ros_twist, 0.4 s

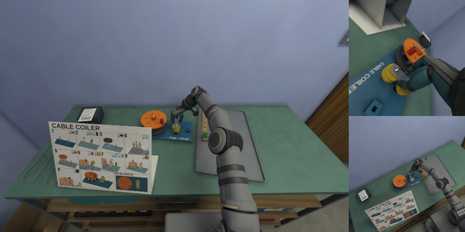R 621 133 85, 1 0 -100, 10 100 0, 10, tips 14 24 104, 13 56 106, 5 38 52. Base. Camera 23 157 675, 74 -1 -68, -2 -100 0

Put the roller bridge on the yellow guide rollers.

twist: {linear: {x: 0.000, y: 0.000, z: 0.000}, angular: {x: 0.00, y: 0.00, z: 0.00}}
gripper: {position: 0.015}
thumb: {thumb_x: -0.003, thumb_y: -0.038, thumb_z: 0.008}
index: {index_x: -0.003, index_y: 0.038, index_z: 0.008}
middle: {middle_x: 0.000, middle_y: 0.000, middle_z: 0.000}
cmd_vel: {linear: {x: 0.000, y: 0.000}, angular: {z: 0.000}}
